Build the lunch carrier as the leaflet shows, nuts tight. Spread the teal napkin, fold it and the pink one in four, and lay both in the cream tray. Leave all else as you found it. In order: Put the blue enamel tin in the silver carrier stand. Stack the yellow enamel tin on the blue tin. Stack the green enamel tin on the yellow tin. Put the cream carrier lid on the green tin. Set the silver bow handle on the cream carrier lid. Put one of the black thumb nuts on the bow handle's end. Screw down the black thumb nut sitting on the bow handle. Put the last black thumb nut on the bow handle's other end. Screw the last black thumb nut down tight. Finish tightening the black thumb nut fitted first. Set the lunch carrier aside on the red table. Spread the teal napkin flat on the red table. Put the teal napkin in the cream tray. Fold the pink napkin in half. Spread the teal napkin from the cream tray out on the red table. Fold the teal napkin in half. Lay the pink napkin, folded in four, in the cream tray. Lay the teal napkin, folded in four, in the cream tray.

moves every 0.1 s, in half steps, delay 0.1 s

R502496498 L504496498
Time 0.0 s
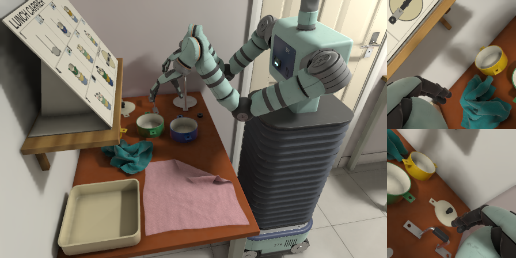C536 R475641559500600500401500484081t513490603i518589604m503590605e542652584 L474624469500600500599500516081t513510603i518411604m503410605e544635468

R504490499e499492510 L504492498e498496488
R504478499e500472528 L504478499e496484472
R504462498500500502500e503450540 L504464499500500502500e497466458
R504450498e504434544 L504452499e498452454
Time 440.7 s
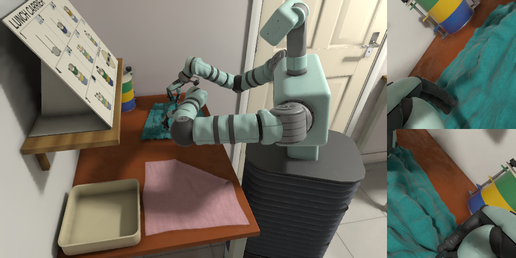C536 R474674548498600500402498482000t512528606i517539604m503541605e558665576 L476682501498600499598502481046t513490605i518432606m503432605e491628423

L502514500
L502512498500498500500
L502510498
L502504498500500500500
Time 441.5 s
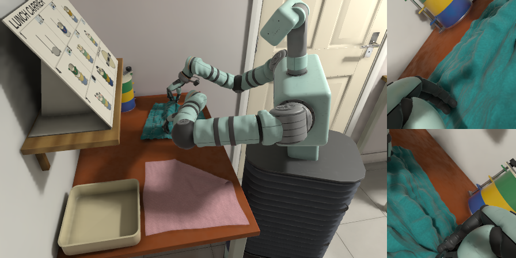C536 R474674547498600500402498482000t512528606i517539605m503541605e558665576 L476686501499600500599501483046t513490605i518432605m503431605e492631423

Lt500498500i500501500m500501500
Lt500494500i500505500m500505500
hold
Li500505500m500505500
Lt500495500i500505500m500505500
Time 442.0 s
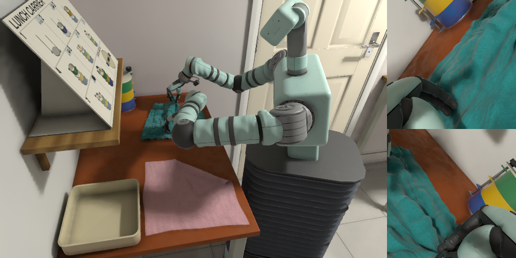C536 R474674547498600500402498482000t512528606i517539605m503541605e558665576 L476686501499600500599501483040t512488605i518435606m503436605e492631423

Li500505500m500505500
Lt500496500i500506500m500505500
Lt500495500i500506500m500505500
Li500506500m500505500
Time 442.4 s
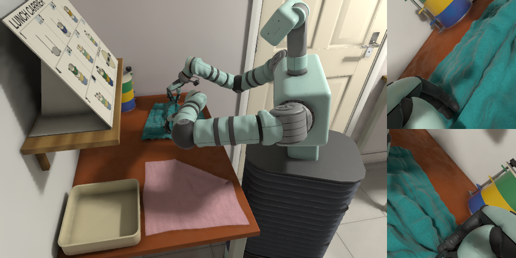C536 R474674547498600500402498482000t512528606i517539605m503541605e558665576 L476686501499600500599501483032t512485605i518440606m503441605e492631423

Lt500495500i500506500m500505500
Lt501495500i500506500m500505500
Lt501494500i500506500m500505500
Lt501494500i500506500m500505500
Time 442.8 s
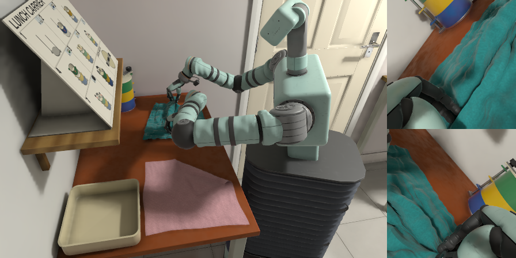C536 R474674547498600500402498482000t512528606i517539605m503541605e558665576 L476686501499600500599501483022t512481605i518447606m503447605e492631423

Lt500494500i500506500m500505500
Lt500494500i500506500m500505500
Lt500493500i500507500m500505500
Lt500493499i500507499m500505500
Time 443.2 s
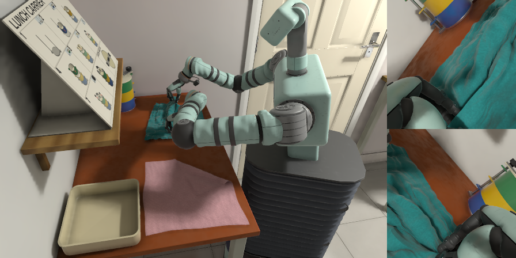C536 R474674547498600500402498482000t512528606i517539605m503541605e558665576 L476686501499600500599501483011t512476605i518453606m503453605e492631423

Lt500493499i500507498m500505500
Lt500494500i500506498m500505500
Lm500505500
Lt500498500i499501500m500501500
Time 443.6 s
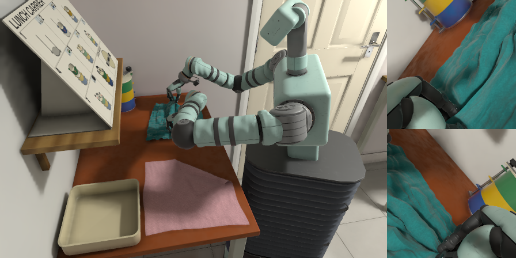C536 R474674547498600500402498482000t512528606i517539605m503541605e558665576 L476686501499600500599501483000t512471605i519458605m503458606e492631423

Lt501493497i498505498m500503498
Lt501490497i498507497m500504498
hold
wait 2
L499486496
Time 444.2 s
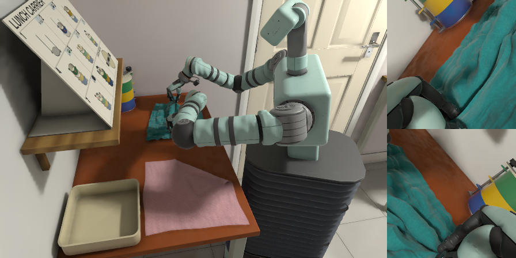C536 R474674547498600500402498482000t512528606i517539605m503541605e558665576 L476686501500600500599500483000t512470605i517458605m503460605e492631423

L501470496
L501458496e494470499
L504454498
L504456498
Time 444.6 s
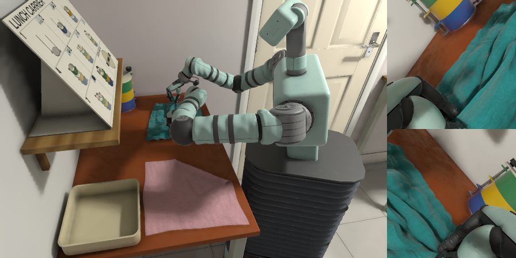C536 R473674547498600500402498481000t512528606i517539605m503541605e558665576 L476681501499600500599501484000t512470605i517458605m503460606e491627423

L504462498
L504476498
hold
hold
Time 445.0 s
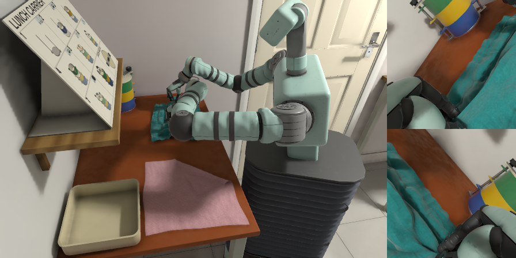C536 R474674547498600500402498481000t512528606i517539605m503541605e558665576 L477674501499600500599501483000t512470605i517458605m503460606e491622422

hold
R495478491 L497480490500502500500
R487458479500498500500 L489460479500504502500
R478442471 L482442470500506502500
R471430461500498500500e443462479 L477432463500508500500
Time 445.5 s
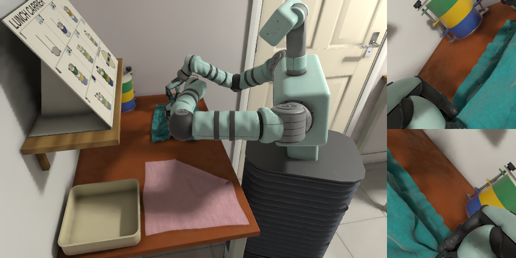C536 R473671546498600500402498481000t512528606i517539605m503541605e555662576 L476671499499600500598501483000t512470605i517458605m503460606e490619420

R464430456500496500500 L472430457498508500500
R458436453500496500500 L466436454498506502500
R449446450500496500500 L461448450
R443454447500496502500 L455456447
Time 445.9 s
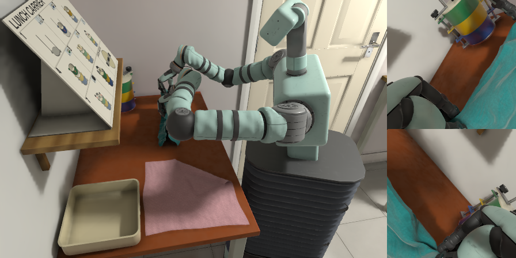C536 R464656537499600500402498479000t512528606i517539605m503541605e542653571 L469656490498600500597502477000t512470605i517458605m503460606e490612409

R441460447500496502500 L453460448
R447466450500496502500 L459466449
R485488464499498504500 L495490464501502504500
R528514482499498508500 L534516484499504506500
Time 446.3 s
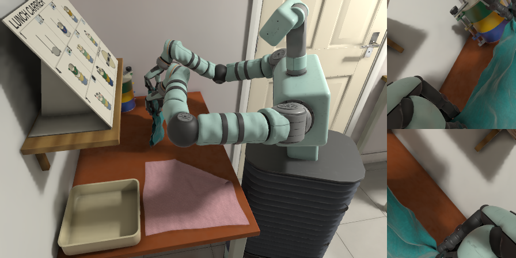C536 R451648525499600500403499476000t512528606i517539605m503541605e530643560 L459648479498600499597502476000t512470605i517458605m503460606e492609399

R559534501499498510500 L561534502497504508500
R570546513497500510500e558572529 L572544513497504510500
R570556515497500510500 L570554513497504510500
R566562512497500510500 L564562510497502510500
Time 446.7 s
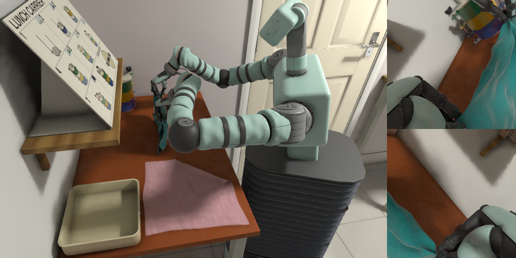C536 R461655524492600499404492475000t512528606i517539605m503541605e538653564 L469655478491600499596508473000t512470605i517458605m503460606e493611397

R562566510497500510500 L562564510497502510500
R560566511497500510500 L562564510497502508500
R560564511499500510500 L560562511497504508500
R558560509499500508500 L558560509497504508500
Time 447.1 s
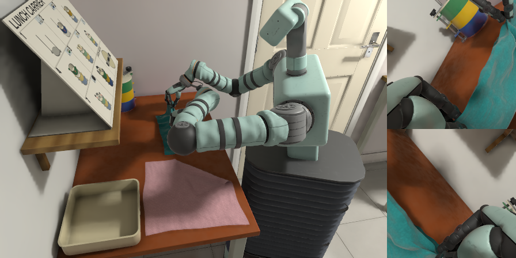C536 R472667526484599497405484475000t512528606i517539604m503541605e555668569 L481667480484599497595514471000t512470605i517458605m503460606e491619403

R551552508499500504500 L551552508499502506500
R545542506 L545542506
R537532505500500500500 L537532505
R529524504 L531524504
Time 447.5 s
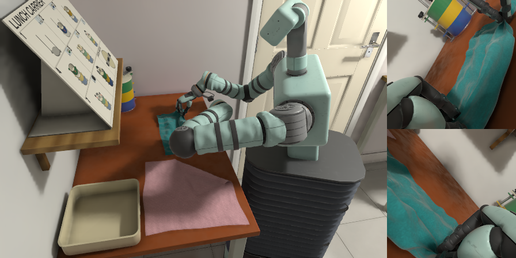C536 R485681529479598496406478475000t512528606i517539604m503541605e572677572 L493681482479598496593519469000t512470605i517458605m503460606e491629411

R516512502 L518512502
hold
R502496498
hold
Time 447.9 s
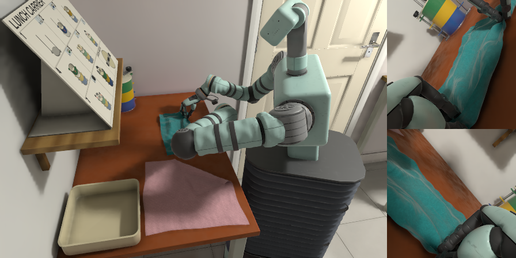C536 R489685530479598496406478475000t512528606i517539604m503541605e577678572 L497685483479598496593519469000t512470605i517458605m503460606e492633414

hold
hold
Rt501509497i500498499m501499499 L502496498500500502500t501494498i500503499m501500499
Rt501499499i501510502m500510501 Lt501503499i501492501m500489500
Rt500489499i501521501m500518500 Lt501513500i500484501m500479501
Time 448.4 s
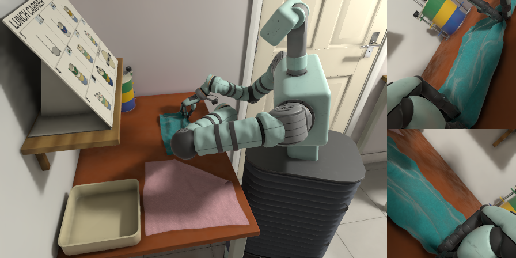C536 R489685530479598496405478476000t512528606i517539604m503541605e577678572 L497685483479598496593519469000t512470605i517458605m503460606e492633414

Rt500486499i500524501m500522500 Lt500516500i500480501m500478500
Ri500519500 Li500482500
Ri500511499
Li500495499
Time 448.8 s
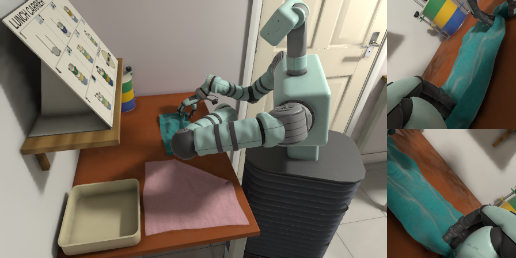C536 R489685530479598496405478476031t512517604i518560606m503561605e577678572 L497685483478598496593519469032t513483605i518440606m503438606e492633414

Ri500502499
hold
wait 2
L504496499
R502496498
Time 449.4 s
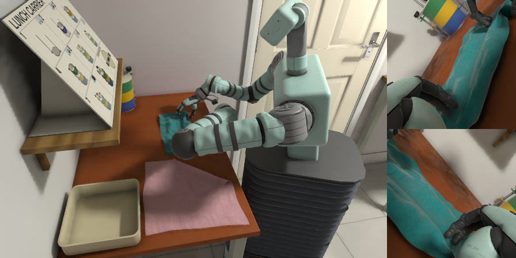C536 R489685530479598496405478475038t512514604i518565605m503564605e577678572 L497685483478598496593520469038t512486605i518435605m503436605e492633414

R502494498
L502496498
R502496500 L502494498
R504488499 L504488499
